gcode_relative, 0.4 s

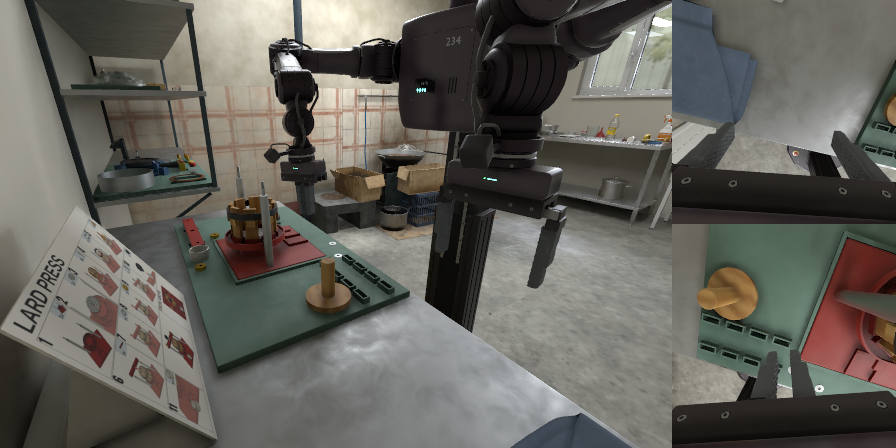R 451 -136 203, -2 8 -100, 21 -97 -8, 13. L 505 330 265, 0 0 -100, 0 -100 0, 110. Base. Camera 882 474 451, -61 -70 -36, -76 66 0

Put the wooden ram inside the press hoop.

T1 G91 G1 X22.9 Y90.0 Z-25.3 A-3.5 B-0.6 C0.0 S46.2
T2 G91 G1 X0.1 Y0.7 Z-0.2 A-0.1 B0.0 C0.0 S110.0
